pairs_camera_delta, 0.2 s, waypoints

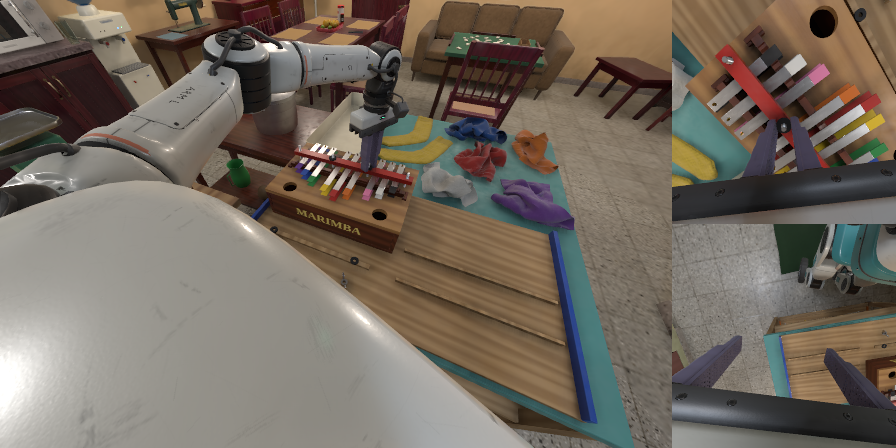R 393 143 -4, 0 62 78, -74 -52 41, 128. L 98 -178 671, 0 62 78, -80 47 -37, 22. Base. Head 42 52. Camera 582, 0 -62 -78

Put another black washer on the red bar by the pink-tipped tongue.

R: position x=+0 y=+0 z=+0 | L: position x=+0 y=+1 z=+1 rotation rx=+0.0 ry=-0.1 rz=+0.1 grip=+15 | head pan=-0.1 tilt=+0.0
